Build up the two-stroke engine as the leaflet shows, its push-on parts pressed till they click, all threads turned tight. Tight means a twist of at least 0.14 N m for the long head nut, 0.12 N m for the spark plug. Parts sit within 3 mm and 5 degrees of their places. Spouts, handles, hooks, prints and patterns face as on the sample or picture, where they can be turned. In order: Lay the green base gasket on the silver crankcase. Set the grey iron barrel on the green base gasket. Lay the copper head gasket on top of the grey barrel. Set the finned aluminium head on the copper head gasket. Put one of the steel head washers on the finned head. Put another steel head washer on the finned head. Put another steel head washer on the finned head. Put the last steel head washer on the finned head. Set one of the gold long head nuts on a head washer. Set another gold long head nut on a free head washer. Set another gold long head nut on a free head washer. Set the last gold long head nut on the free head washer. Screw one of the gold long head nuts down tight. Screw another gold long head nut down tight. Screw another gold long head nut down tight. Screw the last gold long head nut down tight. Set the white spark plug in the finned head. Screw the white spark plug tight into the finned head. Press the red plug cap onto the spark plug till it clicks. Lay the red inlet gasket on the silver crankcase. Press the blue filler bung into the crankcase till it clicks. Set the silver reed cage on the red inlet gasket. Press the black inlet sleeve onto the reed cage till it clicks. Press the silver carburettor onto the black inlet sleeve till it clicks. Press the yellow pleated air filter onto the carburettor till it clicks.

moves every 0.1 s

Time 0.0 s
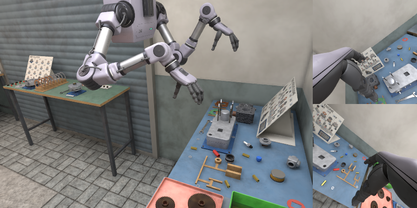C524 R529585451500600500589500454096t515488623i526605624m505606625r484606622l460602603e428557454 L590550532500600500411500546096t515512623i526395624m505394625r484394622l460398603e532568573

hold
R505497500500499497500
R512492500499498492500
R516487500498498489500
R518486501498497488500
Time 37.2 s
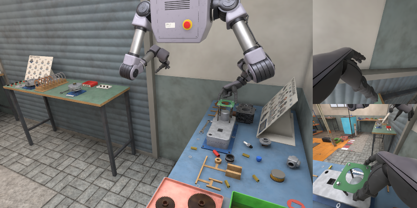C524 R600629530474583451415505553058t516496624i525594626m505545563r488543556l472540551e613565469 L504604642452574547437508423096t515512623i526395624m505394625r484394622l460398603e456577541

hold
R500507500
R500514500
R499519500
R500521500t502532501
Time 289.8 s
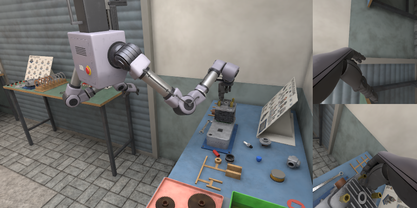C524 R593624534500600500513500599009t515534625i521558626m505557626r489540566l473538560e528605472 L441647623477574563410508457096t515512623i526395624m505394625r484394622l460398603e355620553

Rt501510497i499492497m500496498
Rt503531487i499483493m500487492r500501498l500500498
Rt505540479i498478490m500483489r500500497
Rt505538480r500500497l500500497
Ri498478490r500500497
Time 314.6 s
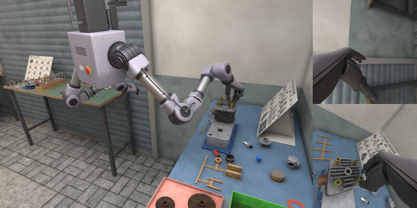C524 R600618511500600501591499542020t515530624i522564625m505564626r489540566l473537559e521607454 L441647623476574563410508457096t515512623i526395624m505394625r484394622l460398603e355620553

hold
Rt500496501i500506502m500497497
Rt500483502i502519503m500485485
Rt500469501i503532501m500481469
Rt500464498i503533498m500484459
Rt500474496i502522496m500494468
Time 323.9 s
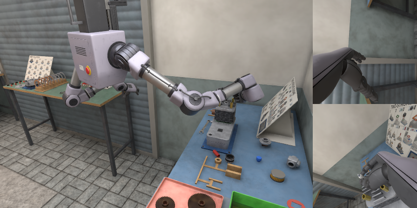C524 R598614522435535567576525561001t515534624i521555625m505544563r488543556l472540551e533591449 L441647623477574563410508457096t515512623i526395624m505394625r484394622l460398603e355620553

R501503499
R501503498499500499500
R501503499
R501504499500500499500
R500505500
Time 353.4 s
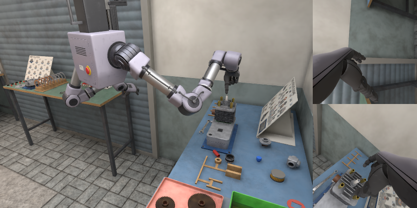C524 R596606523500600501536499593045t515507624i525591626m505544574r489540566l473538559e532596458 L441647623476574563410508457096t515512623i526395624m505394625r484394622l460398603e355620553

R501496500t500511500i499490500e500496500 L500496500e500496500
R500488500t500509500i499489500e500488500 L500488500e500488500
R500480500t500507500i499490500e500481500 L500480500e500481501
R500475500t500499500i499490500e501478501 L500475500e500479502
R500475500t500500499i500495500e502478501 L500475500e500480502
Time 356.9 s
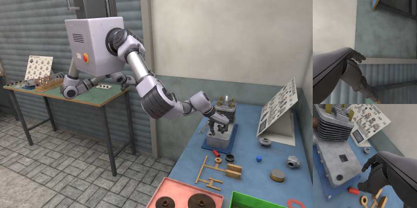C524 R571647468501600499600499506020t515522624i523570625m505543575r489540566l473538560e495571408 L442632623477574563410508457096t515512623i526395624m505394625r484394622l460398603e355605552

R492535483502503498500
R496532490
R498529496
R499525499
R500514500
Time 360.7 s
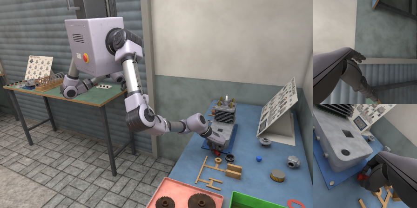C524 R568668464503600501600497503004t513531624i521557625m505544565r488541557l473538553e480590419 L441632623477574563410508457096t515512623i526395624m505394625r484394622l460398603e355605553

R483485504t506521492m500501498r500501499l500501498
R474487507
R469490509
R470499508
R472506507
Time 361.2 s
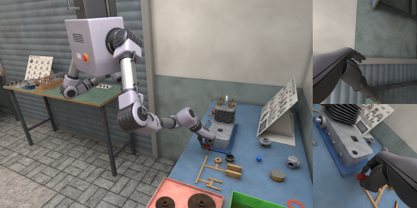C524 R555663467503600501600497503005t513531624i521557625m505545563r488542556l472539551e472587414 L442632623476574563410508457096t515512623i526395624m505394625r484394622l460398603e355605552

R480512506
R489514503
R496510501
Rt507521492i498480490r500501499l500501500
hold
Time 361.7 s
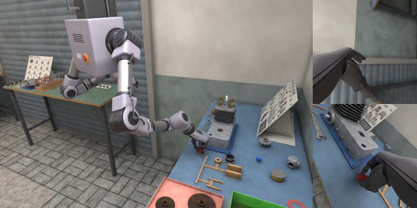C524 R549668468503600501600497503005t514531624i521557625m505545563r488542556l472540551e464591418 L441632623476574563410508457096t515512623i526395624m505394625r484394622l460398603e355605552

hold
hold
R500505500499502500500
R500510500498503499500
R500508501498503499500
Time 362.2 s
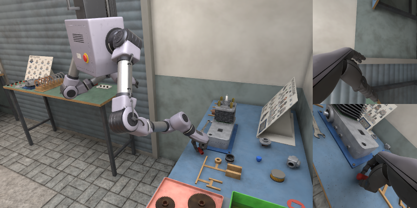C524 R549670468504600499600496501005t515530624i521557625m505545563r488543555l472540551e463593420 L442632623477574563410508457096t515512623i526395624m505394625r484394622l460398603e355605552

R500503500499501500500
hold
hold
hold
R500501501
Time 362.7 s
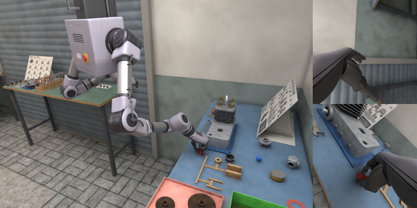C524 R549670468504600498600496500005t515530624i521557625m505545563r488543555l472540551e462594421 L441632623476574563410508457096t515512623i526395624m505394625r484394622l460398603e355605552

R500503500
R500505500
R500505500
R500500500
hold
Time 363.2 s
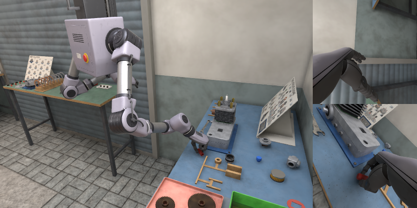C524 R549671468503600498600497500006t515530624i521556625m505545563r488543555l472540551e462595422 L442632623477574563410508457096t515512623i526395624m505394625r484394622l460398603e355605552

hold
hold
Rt504523493i498481492
hold
Rt502514496i499489495
R500500500t501502499i500497499
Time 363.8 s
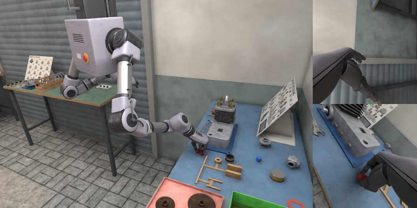C524 R549671468503600498600497500005t515531624i521557625m505545563r488543555l472540551e462595422 L441632623477574563410508457096t515512623i526395624m505394625r484394622l460398603e355605552

R500499500t501499500i500500499
Rt501499500
Rt500499500i500500499
Ri500501500
Rt500496499i500504500
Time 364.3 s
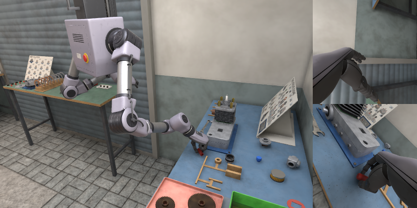C524 R549671468504600498600496500009t515528624i522559624m505545563r488543555l472540551e462595422 L441632623477574563410508457096t515512623i526395624m505394625r484394622l460398603e355605552

Rt500495500i501508501m500499504r500498504l500499503
Rt500497500m500500506r500499505l501498505
Rt500500501m500500506r500500506l501498506
Rm500500506r500499506l500499505
Rm500499505r500499505
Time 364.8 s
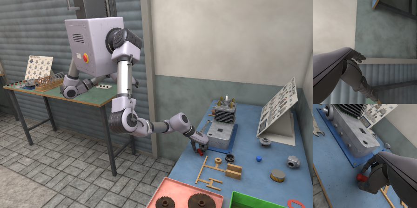C524 R549671468504600498600496500016t515525624i522567625m505544570r488542562l473538557e462595422 L441632623477574563410508457096t515512623i526395624m505394625r484394622l460398603e355605552

Rt500501500r500498504l500500502
Rm500500502
R500498500t500499500i500502500
R500489500t500497500i500504500
R499481500498500500500
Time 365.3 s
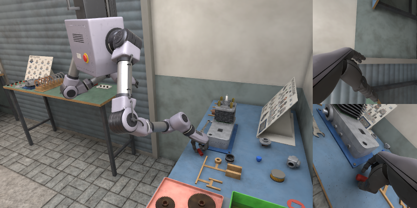C524 R549669469504600499600496500017t515524625i522568625m505544574r489540566l473538559e463593421 L441632623476574563410508457096t515512623i526395624m505394625r484394622l460398603e355605552

R499481500493500498500i500502500
R499485502489499497500
R499490504486499497500
R499494504484499496500
R499497503484499496500
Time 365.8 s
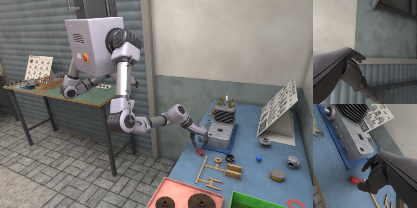C524 R549661469509597478600491503020t515522624i523570625m505544574r489540566l473538559e459598427 L442632623477574563410508457096t515512623i526395624m505394625r484394622l460398603e355605552

R498499503484499496500
R499500502485499496500
R499502503486500496500
R499503502487500497500
R499505502489499498500
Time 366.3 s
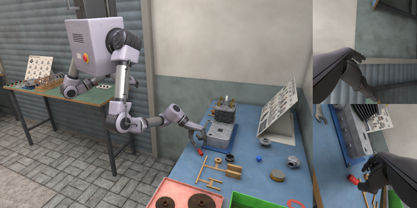C524 R548661469516587453599486507020t515522624i523570625m505544574r489540566l473538559e453606441 L441632623476574563410508457096t515512623i526395624m505394625r484394622l460398603e355605552

R499509501492499498500
R499511500495500499500
R500507500498500499500
R501503500
hold
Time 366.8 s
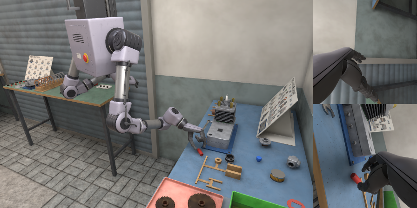C524 R548665469518582445598484509020t515522624i523570625m505544574r489540566l473538559e452608446 L442632623477574563410508457096t515512623i526395624m505394625r484394622l460398603e355605552

hold
hold
R500503500500502501500
R500507500501504501500
R500510501501504500500
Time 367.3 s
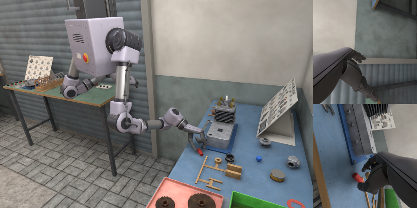C524 R548667469516582446599485505020t515522624i523570625m505544574r489540566l473538559e453608447 L442632623477574563410508457096t515512623i526395624m505394625r484394622l460398603e355605552

R500511501501503500500
R500510500
R500508500
R500505500
hold
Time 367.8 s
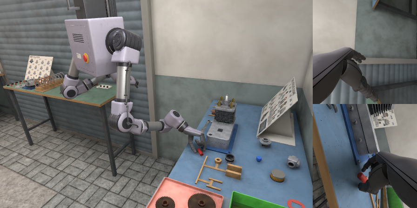C524 R548670469515583446599485503020t513522624i523570625m505544574r489540566l473538559e454609449 L442632623477574563410508457096t515512623i526395624m505394625r484394622l460398603e355605552

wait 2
Rt502504500i500497500
Rt502505500i500496500
Ri500496500
Rt502505500i500495500
Rt502505500i500496500
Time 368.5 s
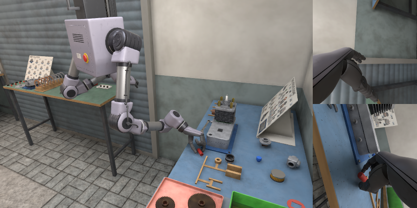C524 R548671469514583446599485503014t513525624i522566625m505544574r489540566l473538559e454609449 L441632623477574563410508457096t515512623i526395624m505394625r484394622l460398603e355605552

Rt502505500i500495500
Rt502505500i500495500
Rt502505500i500495500
Rt502505500i500495500
Rt502506500i500499500
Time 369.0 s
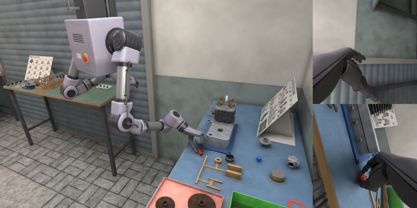C524 R548671469514583446599485503007t513530625i522560626m505544574r489540566l473538559e454609449 L442632623477574563410508457096t515512623i526395624m505394625r484394622l460398603e355605552

Rt502506498i499495498
Rt503514495i499486494m500500498r500501498l500500498
Rt504521492i498478490m500500497r500500497
Rt503521492i498477489m500500497l500500497
Rt504517495i499481492m500500497r500500497
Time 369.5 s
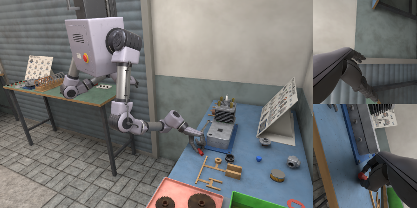C524 R548671469515583446599485503003t512533623i521558625m505544571r489540563l473538557e454609449 L442632623477574563410508457096t515512623i526395624m505394625r484394622l460398603e355605552

Rt505514496i499483493m500500497r500500497l500500498
Rt506512497i499485494m500500497l500500498
Rt505510497i499488495m500500497r500500497l500500498
Rt504508498i499490496m500500497l500501498
R500496500m500500497r500501497l500501498
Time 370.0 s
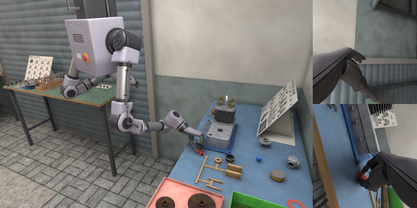C524 R548671469515583446599485503004t513532624i521558625m505544567r489540559l473538554e454609449 L442632623477574563410508457096t515512623i526395624m505394625r484394622l460398603e355605552

R500488500m500500497l500501498
R501478501501501500500i499490497r500501498l500501498
R503470503503501500500
R508465507506501500500m500501499r500501499l500501499
R514462512511503500500
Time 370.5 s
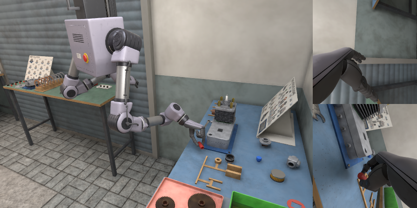C524 R550658471514585450599485501005t513532624i521558626m505544564r488542556l472540551e454608446 L441632623477574563410508457096t515512623i526395624m505394625r484394622l460398603e355605553

R519462517516504500500
R521463520518504500500
R521467519518504500500
R521471519518504500500
R522472520519504500500
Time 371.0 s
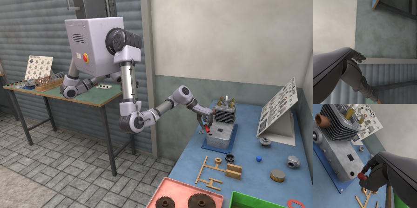C524 R560640482511597479598487489005t514532624i521558626m505545563r488542556l472540551e469607441 L441632623477574563410508457096t515512623i526395624m505394625r484394622l460398603e355605553

R521474519519504500500r500501500
R520474519519504500500
R520474519518504500500
R521474519519504500500t502510497
R521475519519504500500
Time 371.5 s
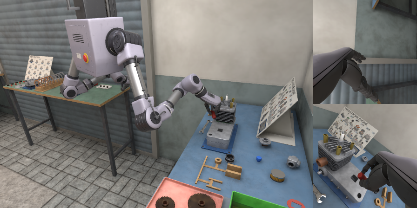C524 R571626494510599514597493478005t513532624i521558626m505545563r488543556l472540551e487600434 L441632623477574563410508457096t515512623i526395624m505394625r484394622l460398603e355605553

R521474519519504499500t502512497i499488495
R520475519519504499500t503514496i499485494
R520475520519504500500t504516495i499483493
R521475519519504500500t504519494i498482492
R521475520519503500500t504521493i498480491
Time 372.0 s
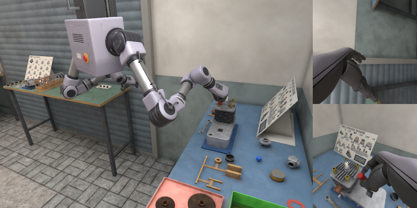C524 R583612506513588546595502469004t512532624i521557625m505545563r488543556l472540551e502591429 L442632623477574563410508457096t515512623i526395624m505394625r484394622l460398603e355605553

R521475520519504500500t505522492i498479490
R520477519518504499500
R518481519518504499500t507521493
R516487517516503500500
R515495515514503500500t507514496i499485494m500500499
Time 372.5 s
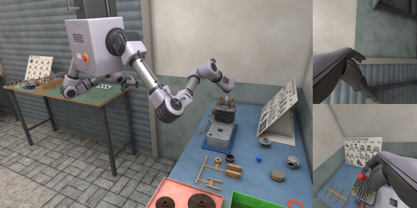C524 R593600518516568572593514466003t511533624i521557625m505545563r488543556l472540551e508590433 L441632623477574563410508457096t515512623i526395624m505394625r484394622l460398603e355605552

R512503512511503499500t506508498i499491496r500500499
R508511508508502499500
R504512505505501500500
R502507502
hold
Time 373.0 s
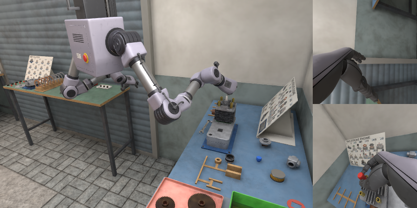C524 R597603522519557580592518465005t514532624i521558625m505545562r488543555l472540551e506595439 L441632623476574563410508457096t515512623i526395624m505394625r484394622l460398603e355605552

hold
hold
hold
R500502499
R500503499499500501500
R499504498
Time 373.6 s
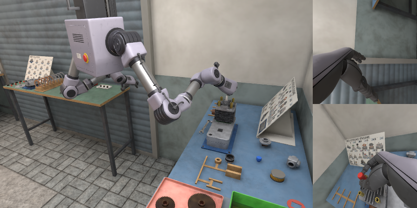C524 R597604522518558579592518465005t514531624i521558625m505545562r488543555l472540551e506595439 L441632623476574563410508457096t515512623i526395624m505394625r484394622l460398603e355605552

R499504499t501510498i499490497
R499504498499500501500
R500504499
R500504499
R500505500
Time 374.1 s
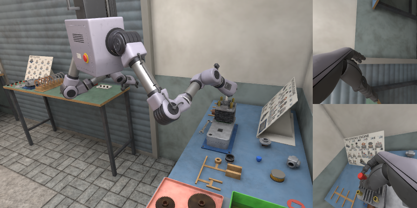C524 R597607521518559579592519465005t512532624i521558625m505545562r488543555l472540551e505596439 L442632623477574563410508457096t515512623i526395624m505394625r484394622l460398603e355605552

R500506500
R500506500
R500506500
R500505500
R500505500
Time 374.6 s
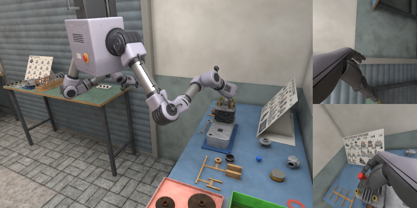C524 R597610521518559579592519465005t512532624i521558625m505545562r488543555l472540551e504597440 L441632623476574563410508457096t515512623i526395624m505394625r484394622l460398603e355605552

R500505500
R500505500t504510497
R500505500
R500506499
R500506499
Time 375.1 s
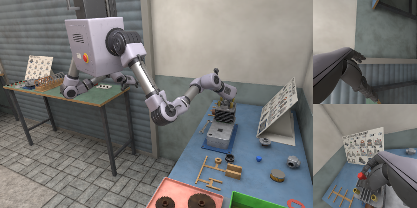C524 R597612521518559579592519465005t513532624i521558626m505545562r488543555l472540551e502598441 L441632623477574563410508457096t515512623i526395624m505394625r484394622l460398603e355605552

R500505500
R500505501
R500505501
R500505500
R500505499
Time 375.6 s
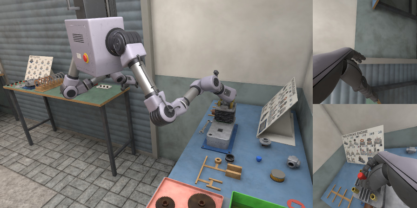C524 R597616521518559579592519465005t514532624i521558626m505545562r488543555l472540551e501600442 L441632623477574563410508457096t515512623i526395624m505394625r484394622l460398603e355605552

R500506499
R500506500
R500500500t501513496i499487495m500500501r500500501
R499499500t501515495i499486494
hold
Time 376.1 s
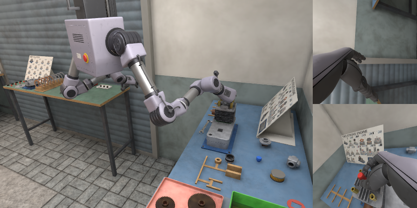C524 R597616521518559579592519465005t513532624i521558625m505545563r488543556l472540551e501600442 L442632623477574563410508457096t515512623i526395624m505394625r484394622l460398603e355605552

hold
Rt503514496
hold
Rt504518495i499483493
Rt505531487i497471484m500500501r500500501l500500501
Rt508545475i496459471
Rt509548470i496456465
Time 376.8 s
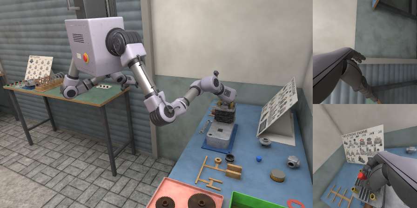C524 R597616521518559579592519465003t511533623i521557625m505545564r488543557l472540552e501600442 L442632623477574563410508457096t515512623i526395624m505394625r484394622l460398603e355605552

Rt511548470i496455464m500500499r500500499l500500499
Rt513546471
Rt515543473i496453462
Rt515541474
R502504498
